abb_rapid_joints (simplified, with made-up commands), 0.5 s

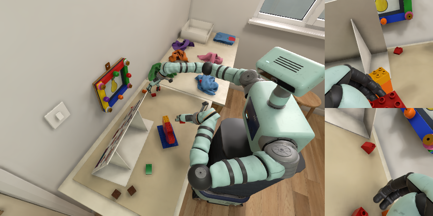R joints 61 57 -37 71 95 -67 6, 668 -312 58, 0 0 -100, 87 49 0, 41, tips 12 12 105, 18 66 105, 3 66 105. L joints 85 39 -71 129 67 -107 162, 453 -38 134, 10 -50 -86, -98 -21 0, 26, tips 13 -20 104, 17 -59 105, 3 -59 105. Torso joints 166. Base. Camera 539 528 868, 4 -65 -76, -99 -14 6
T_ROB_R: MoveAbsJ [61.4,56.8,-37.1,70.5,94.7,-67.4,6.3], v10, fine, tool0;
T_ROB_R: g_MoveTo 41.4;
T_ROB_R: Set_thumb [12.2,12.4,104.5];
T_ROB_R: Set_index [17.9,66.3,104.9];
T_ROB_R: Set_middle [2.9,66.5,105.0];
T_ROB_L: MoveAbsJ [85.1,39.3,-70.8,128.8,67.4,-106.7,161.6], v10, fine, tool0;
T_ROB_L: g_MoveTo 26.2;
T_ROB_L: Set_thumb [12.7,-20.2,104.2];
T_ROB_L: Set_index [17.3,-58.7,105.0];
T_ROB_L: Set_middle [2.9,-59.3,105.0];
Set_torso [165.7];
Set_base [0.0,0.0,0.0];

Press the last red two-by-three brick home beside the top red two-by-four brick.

T_ROB_R: g_MoveTo 40.9;
T_ROB_R: Set_thumb [12.2,11.8,104.5];
T_ROB_R: Set_index [17.3,65.5,104.8];
T_ROB_L: MoveAbsJ [81.4,56.4,-66.2,131.9,68.7,-100.2,156.4], v300, fine, tool0;
T_ROB_L: g_MoveTo 11.7;
T_ROB_L: Set_thumb [14.7,-40.1,98.2];
T_ROB_L: Set_index [16.9,-44.2,101.0];
T_ROB_L: Set_middle [3.2,-52.3,103.0];
